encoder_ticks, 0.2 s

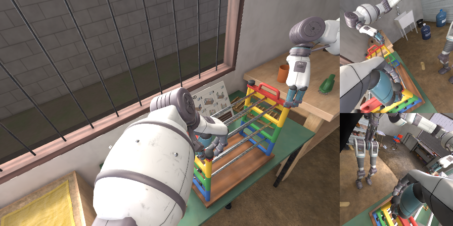R joints 97 51 -78 96 118 -90 -74, 623 -208 417, 4 -8 -100, -51 86 -9, 23, tips 22 35 153, 34 77 154, 9 79 154. L joints 115 57 -102 103 121 -65 -53, 623 212 417, 1 8 -100, 3 100 8, 23, tips 21 -33 153, 34 -77 155, 9 -76 154. Torso joints 542. Base. Camera 364 445 918, 68 -31 -67, -51 -85 -13
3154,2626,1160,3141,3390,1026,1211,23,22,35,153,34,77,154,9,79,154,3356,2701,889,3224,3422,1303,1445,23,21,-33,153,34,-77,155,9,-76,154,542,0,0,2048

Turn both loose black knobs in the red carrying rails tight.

3153,2687,1158,3212,3328,1177,1475,8,23,47,150,33,71,153,8,73,152,3331,2641,916,3150,3487,1148,1171,8,21,-44,151,33,-72,153,9,-71,152,542,0,0,2048
